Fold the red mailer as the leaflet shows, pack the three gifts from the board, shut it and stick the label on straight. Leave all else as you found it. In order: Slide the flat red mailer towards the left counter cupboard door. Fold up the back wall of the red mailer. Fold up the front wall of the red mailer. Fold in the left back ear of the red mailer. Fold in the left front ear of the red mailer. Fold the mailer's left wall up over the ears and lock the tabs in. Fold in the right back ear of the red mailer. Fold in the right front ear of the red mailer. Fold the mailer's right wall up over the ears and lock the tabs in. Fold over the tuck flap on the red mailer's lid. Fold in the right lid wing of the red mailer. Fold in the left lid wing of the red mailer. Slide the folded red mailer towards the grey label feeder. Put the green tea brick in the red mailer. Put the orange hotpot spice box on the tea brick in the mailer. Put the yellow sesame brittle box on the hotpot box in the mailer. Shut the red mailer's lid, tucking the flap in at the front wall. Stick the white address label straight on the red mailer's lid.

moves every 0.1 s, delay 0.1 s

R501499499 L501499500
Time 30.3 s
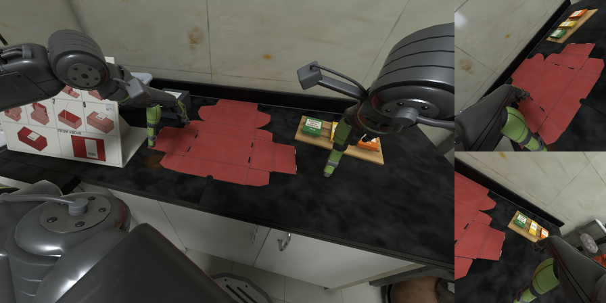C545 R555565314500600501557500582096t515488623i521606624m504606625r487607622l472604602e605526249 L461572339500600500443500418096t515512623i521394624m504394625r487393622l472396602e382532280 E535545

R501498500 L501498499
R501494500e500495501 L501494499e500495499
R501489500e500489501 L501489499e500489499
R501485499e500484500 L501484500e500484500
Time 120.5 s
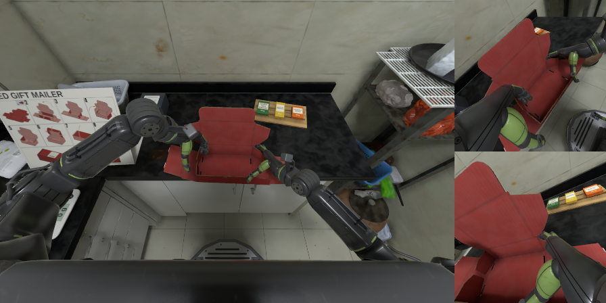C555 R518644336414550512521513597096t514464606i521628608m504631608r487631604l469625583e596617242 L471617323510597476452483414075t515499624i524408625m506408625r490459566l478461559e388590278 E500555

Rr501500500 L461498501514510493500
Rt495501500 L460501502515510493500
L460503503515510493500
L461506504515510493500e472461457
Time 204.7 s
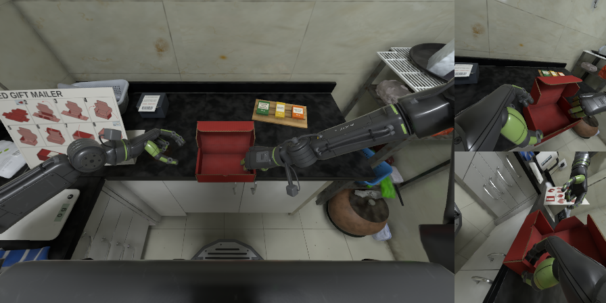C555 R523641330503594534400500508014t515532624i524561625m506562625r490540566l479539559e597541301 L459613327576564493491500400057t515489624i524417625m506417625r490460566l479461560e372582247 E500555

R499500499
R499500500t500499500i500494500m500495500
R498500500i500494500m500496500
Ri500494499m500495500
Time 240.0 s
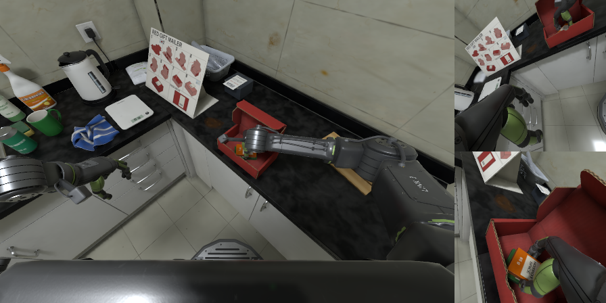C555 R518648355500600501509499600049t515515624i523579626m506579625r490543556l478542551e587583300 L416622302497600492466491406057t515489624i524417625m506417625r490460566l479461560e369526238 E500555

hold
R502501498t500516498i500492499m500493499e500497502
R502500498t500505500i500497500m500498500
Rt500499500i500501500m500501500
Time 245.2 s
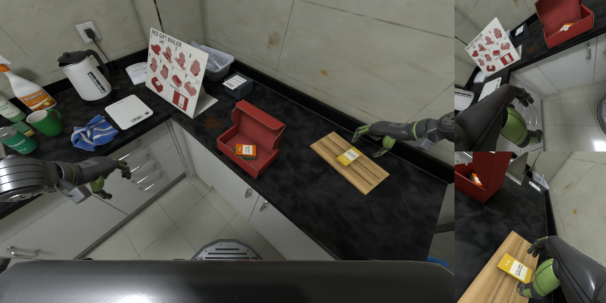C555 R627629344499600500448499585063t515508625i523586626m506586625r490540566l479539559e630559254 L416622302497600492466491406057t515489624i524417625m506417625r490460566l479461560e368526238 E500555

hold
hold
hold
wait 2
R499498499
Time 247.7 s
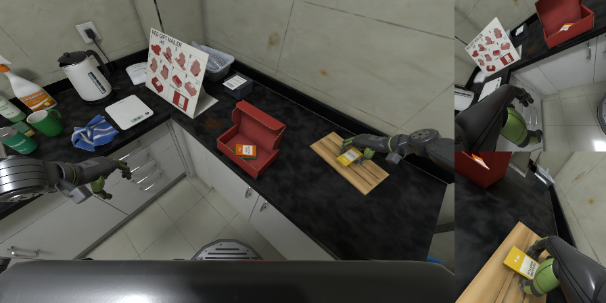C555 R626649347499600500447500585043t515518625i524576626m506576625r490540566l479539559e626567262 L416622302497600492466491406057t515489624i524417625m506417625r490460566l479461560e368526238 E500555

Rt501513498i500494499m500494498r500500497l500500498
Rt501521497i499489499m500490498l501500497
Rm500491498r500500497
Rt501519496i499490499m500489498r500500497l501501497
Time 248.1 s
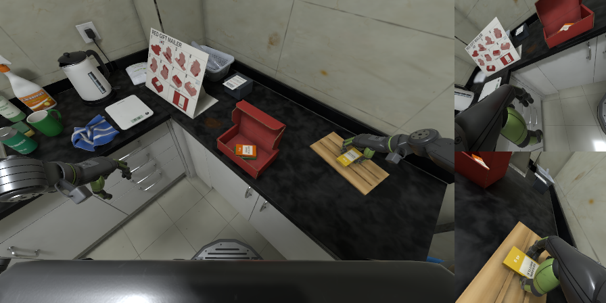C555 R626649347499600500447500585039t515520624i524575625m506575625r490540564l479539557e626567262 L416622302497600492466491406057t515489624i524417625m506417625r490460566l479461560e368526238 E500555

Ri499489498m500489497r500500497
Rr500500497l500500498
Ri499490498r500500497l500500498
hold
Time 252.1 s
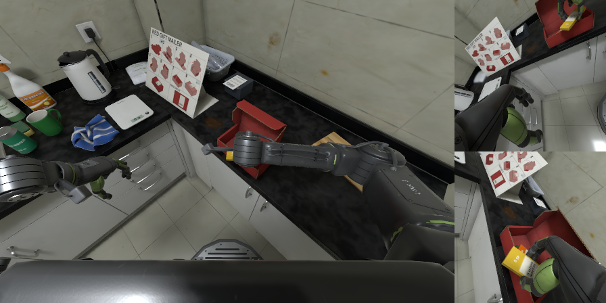C555 R511630338507599507507492599039t515520624i523575625m507574625r490543556l478542551e584587300 L416622302497600492466491406057t515489624i524417625m506417625r490460566l479461560e369526238 E500555

hold
hold
R503498512505506497500e491496506
R505498526509511494500
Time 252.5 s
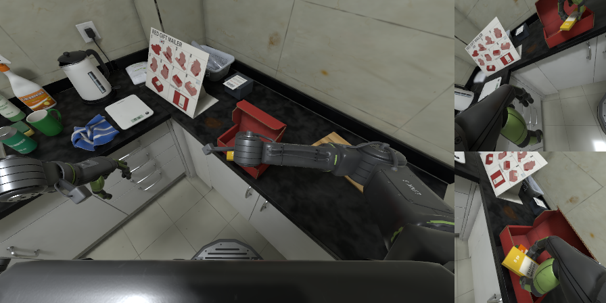C555 R512630338507599508508491599039t515520624i523575625m507574625r490543556l478542551e583586301 L416622302497600492466491406057t515489624i524417625m506417625r490460566l479461560e368526238 E500555

R506499531510511493500
R509503528509509494500
R513507521506506496500
R514513515502502499500
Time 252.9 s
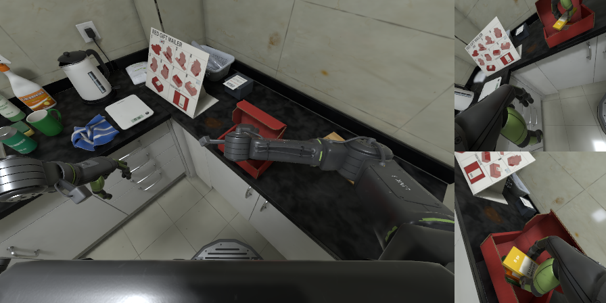C555 R515631351519596519521477595039t516520624i523575625m507574625r490543556l478542551e578586302 L416622302497600492466491406057t515489624i524417625m506417625r490460566l479461560e369526238 E500555

R512517509496499504500
R507518505490497509500e514500494
R504516502488498512500e514500494
R503514501488499513500e512502494
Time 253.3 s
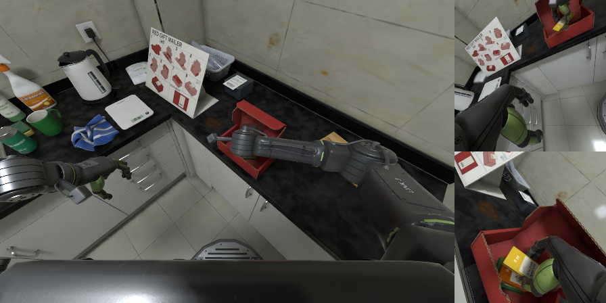C555 R519639355511599511521487597039t516520624i523575625m507574625r490543556l478542551e583587300 L416622302497600492466491406057t515489624i524417625m506417625r490460566l479461560e368526238 E500555

R502512500492500509500e508503495
R501508500497500504500
R501506499
R501506499500500501500
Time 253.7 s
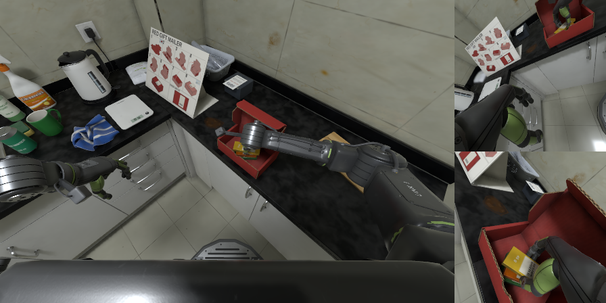C555 R519644355500600501521499598039t516520624i523575625m507574625r490543556l478542551e584588299 L416622302497600492466491406057t515489624i524417625m506417625r490460566l479461560e368526238 E500555

hold
Rt502520496i500491499m499491498
R501503499
hold
Rt501515497i499493499m500493499
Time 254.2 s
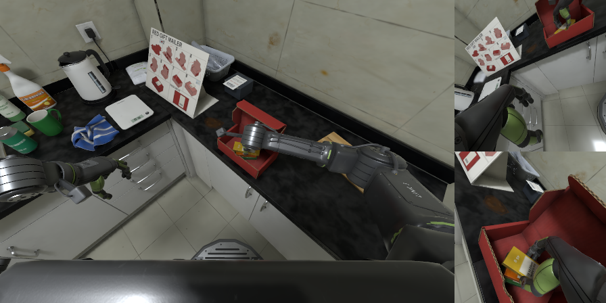C555 R519644356500600501522499598039t515520624i524574625m506574625r490543556l478542551e585589299 L416622302497600492466491406057t515489624i524417625m506417625r490460566l479461560e369526238 E500555

R501501498t500505500i500498500m500498500
R502500498t500499500i500501500m500501500
R502500498t500497500i500503500m500503500
Rt500496500i500505500m500505500
Rt500495500i500505500m500506500r500500503l500499504
R501497498500500499500i500503500m500506500r500499503l500499503
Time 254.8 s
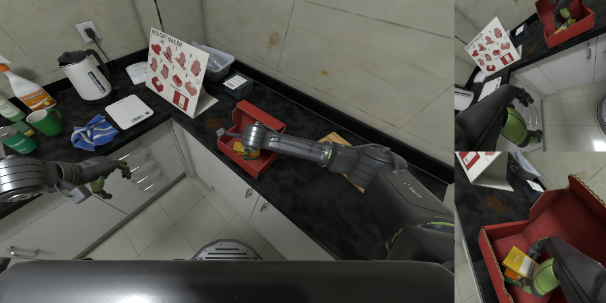C555 R519644355500600501522499598047t515516624i524579625m506578625r490543556l478542551e585589298 L416622302497600492466491406057t515489624i524417625m506417625r490460566l479461560e369526238 E500555

R500488498504500496500t500498500m500502500r500498507l501498506
R499479498508500492500r500499503l500499503
R498480498511500489500r500500502l500500503
R498484496512500488500r500500502l500500502
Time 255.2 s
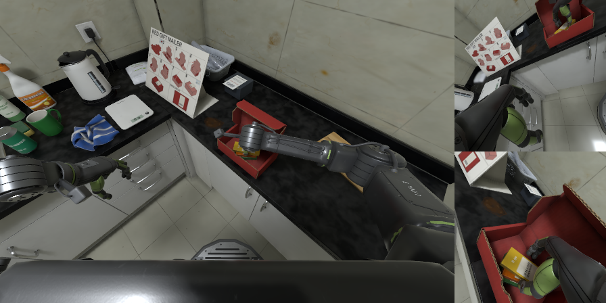C555 R519639355508599508521490597053t515513624i524581625m506581625r490541562l478539557e582587300 L416622302497600492466491406057t515489624i524417625m506417625r490460566l479461560e368526238 E500555

R495482493510502490500l501499502
R492479490507504495500r500500502l501500501
R488483482500499500500r500500502l501500501e493496505
R487489474493494504500e502496501
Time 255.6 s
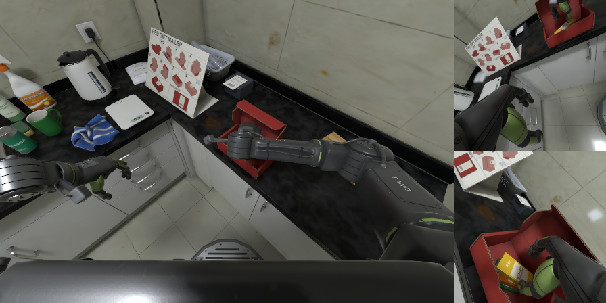C555 R516631352519596520522476594053t515513624i524581625m506581625r490541564l479539559e578586303 L416622302497600492466491406057t515489624i524417625m506417625r490460566l479461560e369526238 E500555

R490494468489490507500e511499496
R494497465489488509500t500505500i500495500m500495500r500499501e519502491
R504497466491488512500e532501485
R514495467493488514500t500505500i500495500m500495500
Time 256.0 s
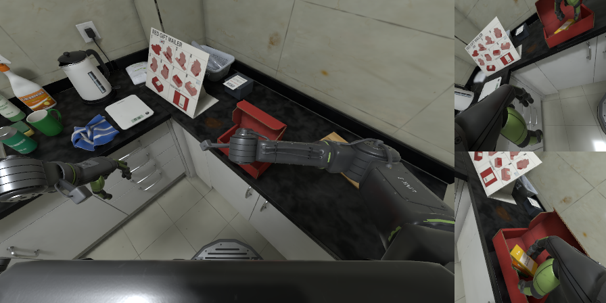C555 R512629338506599508509491599048t515515624i524578626m506578625r490540566l479539559e587586299 L416622302497600492466491406057t515489624i524417625m506417625r490460566l479461560e369526238 E500555

R520493465495488515500t500504500i500496500m500496500
R522492464496489514500t500504500m500496500
R524493471498491511500t500504500i499497500m500498500
R528494481499494507500t500502500i500499500
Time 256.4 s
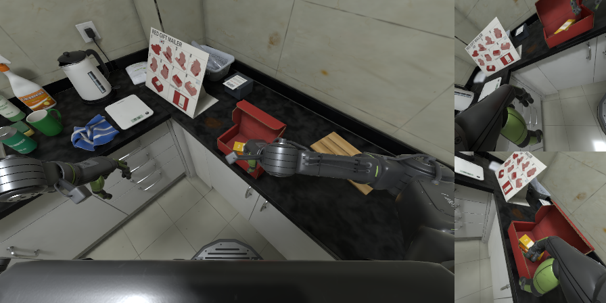C555 R519626324485599501493498600038t515520624i524573625m506573625r490540566l479539559e607583284 L416622302497600492466491406057t515489624i524417625m506417625r490460566l479461560e368526238 E500555

R539495489501496505500t500506499i500496499m500497499r500500499l500500499
R550495493503497503500t499500500i500501500m500500501r499500500l500500501e545466449
R555494494504497500500i500501500r500500501l500500501e539460447
R554494494505496497500r500500501
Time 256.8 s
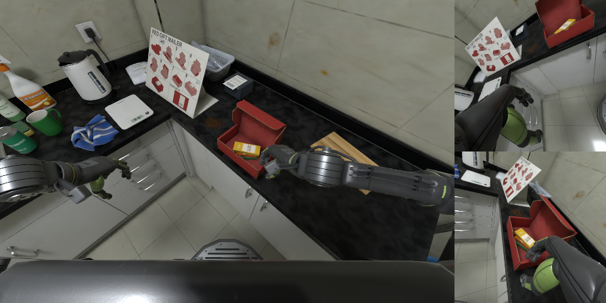C555 R537625319479598502487495599033t515523624i524571625m506572625r490540566l479539560e625570264 L416622302497600492466491406057t515489624i524417625m506417625r490460566l479461560e368526238 E500555

R552494495505494494500
R548494495505494492500t500499500m500500499
R530496497503496494500l500500499
R510499499
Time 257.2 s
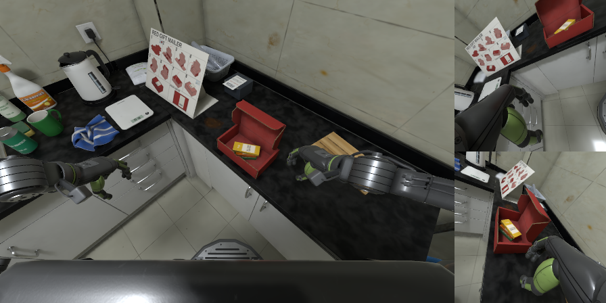C555 R558623318488599508478489597036t515521624i524572625m506573625r490540566l479539560e632558247 L416622302497600492466491406057t515489624i524417625m506417625r490460566l479461560e368526238 E500555

hold
hold
hold
hold
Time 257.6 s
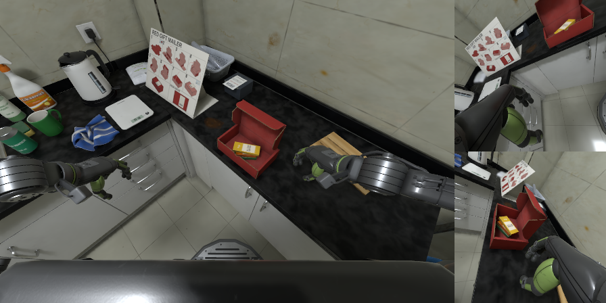C555 R559623317489599508477490597036t515521624i524572625m506573625r490540566l479539559e632558247 L416622302497600492466491406057t515489624i524417625m506417625r490460566l479461560e368526238 E500555

B501502497
B502508490
B505517479
B508527468
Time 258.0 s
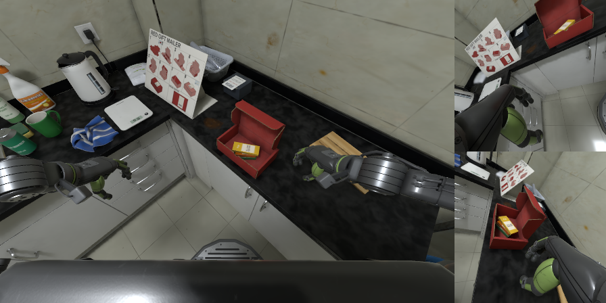C555 R559623318488599508477490597036t515521624i524572625m506573625r490540566l479539559e629558246 L415622302497600492466491406057t515489624i524417625m506417625r490460566l479461560e366526240 E500555

B510536457
B512542449
B515548440
B517553434
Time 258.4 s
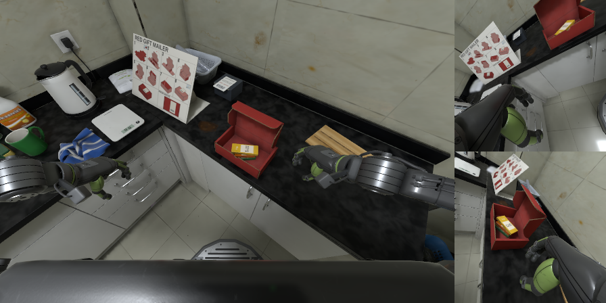C555 R559622318489599508477489597036t515521624i524572625m506573625r490540566l479539559e629558245 L415622302497600492466491406057t515489624i524417625m506417625r490460566l479461560e365526243 E500555

B519557429
B520560426
B521562423
B521562423
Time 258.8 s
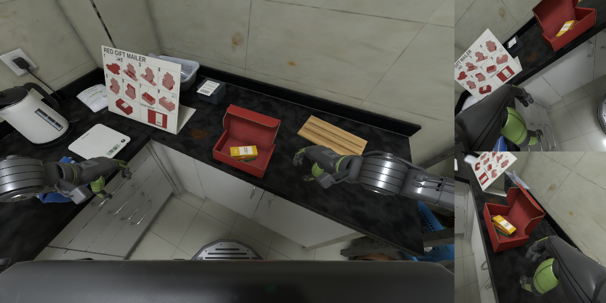C555 R559623318489599508477490597036t515521624i524572625m506573625r490540566l479539559e628558244 L416622302497600492466491406057t515489624i524417625m506417625r490460566l479461560e365526244 E500555

B520561425
B519557429
B518553434
B516549439
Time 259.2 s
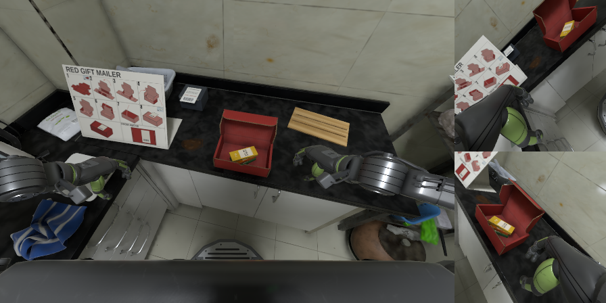C555 R560622318489599508477490597036t515521624i524572625m506573625r490540566l479539559e630558245 L416622302497600492466491406057t515489624i524417625m506417625r490460566l479461560e367526243 E500555

B513543447
B510535457
B508526467
B505518477
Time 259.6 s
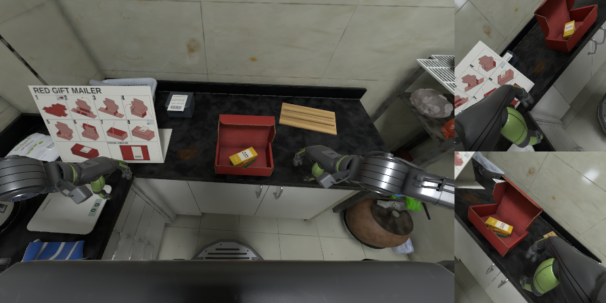C555 R560623317489599508477490597036t515521624i524572625m506573625r490540566l479539559e632558245 L417622302497600492466491406057t515489624i524417625m506417625r490460566l479461560e368526240 E500555

B502509488
hold
hold
hold
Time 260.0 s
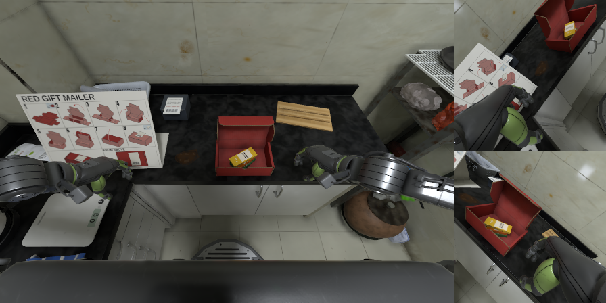C555 R560623317489599508477490597036t515521624i524572625m506573625r490540566l479539559e632558246 L417622302497600492466491406057t515489624i524417625m506417625r490460566l479461560e369526238 E500555

hold
hold
hold
hold
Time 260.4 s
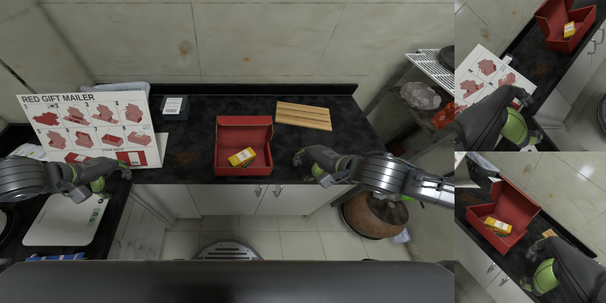C555 R559623318489599508477490597036t515521624i524572625m506573625r490540566l479539559e632558247 L416622302497600492466491406057t515489624i524417625m506417625r490460566l479461560e368526238 E500555

hold
hold
hold
hold
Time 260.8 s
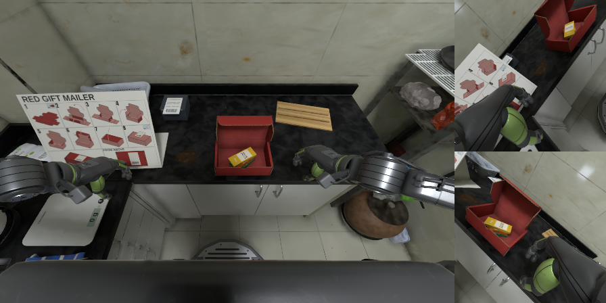C555 R559623318489599508477490597036t515521624i524572625m506573625r490540566l479539559e632558247 L416622302497600492466491406057t515489624i524417625m506417625r490460566l479461560e368526238 E500555

Re500504497
hold
Re500507496
hold
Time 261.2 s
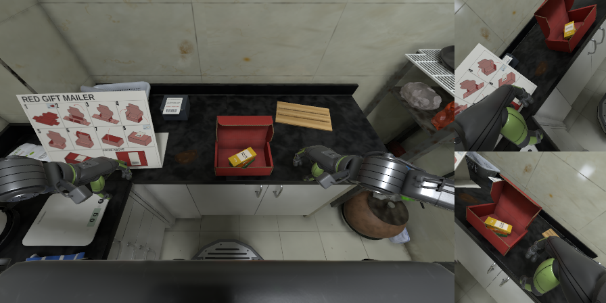C555 R559623318488599508477489597036t515521624i524572625m506573625r490540566l479539559e632560246 L416622302497600492466491406057t515489624i524417625m506417625r490460566l479461560e368526238 E500555

R500500499e499508497
Re499510496
hold
R499499500e499509497
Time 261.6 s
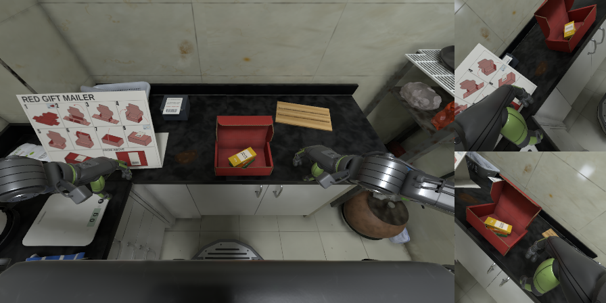C555 R559623317488599508478490597036t515521624i524572625m506573625r490540566l479539559e631563244 L416622302497600492466491406057t515489624i524417625m506417625r490460566l479461560e368526238 E500555

Re498512496
R500499500500499500500e498514494
Re497515494
Re496517493
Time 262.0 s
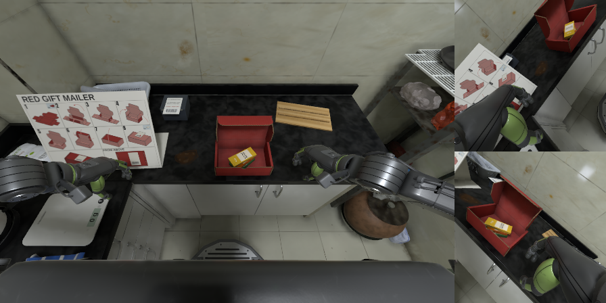C555 R559622318488599507477490597036t515521624i524572625m506573625r490540566l479539559e630568242 L416622302497600492466491406057t515489624i524417625m506417625r490460566l479461560e368526238 E500555

Re495520492
R499500500e493525492
Re491528491
R500499500501500499500e488531490
